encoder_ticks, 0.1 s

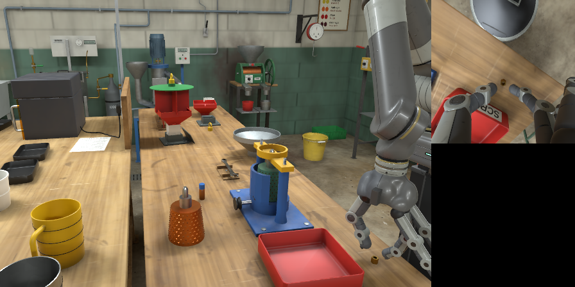R joints 11 34 43 131 -56 36 -53, 414 181 47, 1 0 -100, -37 93 0, 24, tips 0 -25 176, 30 123 158, 0 22 178, -30 122 159. Torso joints 813. Camera 982 648 486, -35 -89 -30, -93 37 0
2176,2431,2533,3537,1413,2460,1445,24,0,-25,176,30,123,158,0,22,178,-30,122,159,813

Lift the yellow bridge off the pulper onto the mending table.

2185,2424,2544,3536,1425,2470,1430,24,0,-24,176,30,125,157,0,23,178,-30,126,156,813
